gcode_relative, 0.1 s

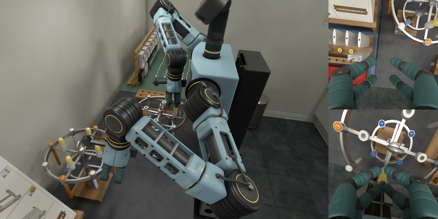R 186 14 308, 0 0 -100, 26 -97 0, 4, tips 19 -10 130, 19 9 130, -19 7 131, -19 -10 131. L 300 440 351, 20 1 -98, 10 -100 1, 23, tips 18 19 131, 19 -19 131, -19 -19 131, -19 20 131. Base. Camera 123 759 854, 10 -78 -61, -99 -17 4

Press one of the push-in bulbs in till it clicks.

T1 G91 G1 X0.0 Y0.0 Z0.0 A0.0 B0.0 C0.0 S34.0
T2 G91 G1 X0.0 Y0.0 Z0.0 A0.0 B0.0 C0.0 S23.1
